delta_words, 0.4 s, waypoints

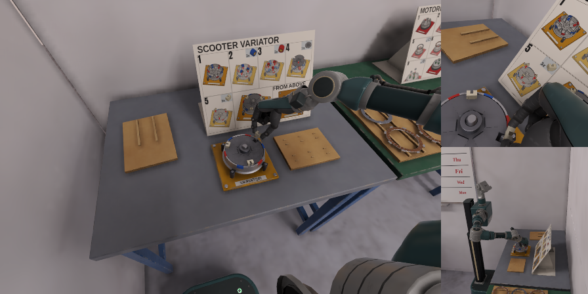R 117 454 404, -25 94 -23, -70 -1 72, 7, tips 15 30 124, 15 60 126, 7 44 69, -10 41 61, -21 40 56. Base. Camera 554, 0 80 61, 100 0 0

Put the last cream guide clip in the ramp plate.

R left 5 down 2 near 4 tipnear 4 cw 1 close 7t501509498i501491497m500500499r500500499l500501499 B500500500
